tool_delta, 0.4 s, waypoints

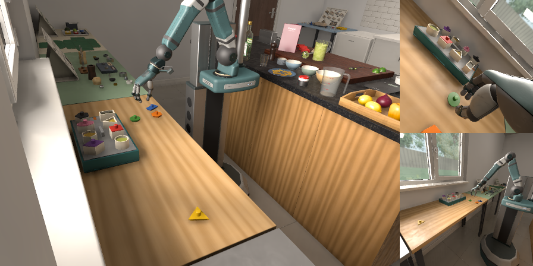R -240 538 1287, -1 100 -2, -85 -2 -53, 24, tips 15 27 124, 24 66 125, 7 66 125. Base. Camera 643, 3 48 88, 100 -5 0

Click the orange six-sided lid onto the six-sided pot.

R494433542502499500501t500500500i500500500m500500500
